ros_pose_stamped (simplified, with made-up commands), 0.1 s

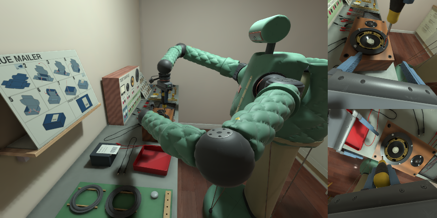R 621 24 1101, -1 0 -100, 63 -78 0, 29. L 639 103 984, -18 -83 -53, -98 21 0, 110. Base. Camera 495 952 1443, 13 -91 -40, -99 -14 1
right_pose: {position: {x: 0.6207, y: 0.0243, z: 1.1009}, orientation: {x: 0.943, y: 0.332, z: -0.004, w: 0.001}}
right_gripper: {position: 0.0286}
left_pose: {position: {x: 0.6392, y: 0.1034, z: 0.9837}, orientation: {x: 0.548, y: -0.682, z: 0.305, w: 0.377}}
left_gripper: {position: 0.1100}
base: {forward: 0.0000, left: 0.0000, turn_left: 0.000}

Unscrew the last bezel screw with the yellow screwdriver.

right_pose: {position: {x: 0.6205, y: 0.0239, z: 1.1043}, orientation: {x: 0.905, y: 0.425, z: -0.002, w: -0.002}}
right_gripper: {position: 0.0190}
left_pose: {position: {x: 0.6392, y: 0.1033, z: 0.9838}, orientation: {x: 0.548, y: -0.682, z: 0.305, w: 0.377}}
base: {forward: 0.0000, left: 0.0000, turn_left: 0.001}
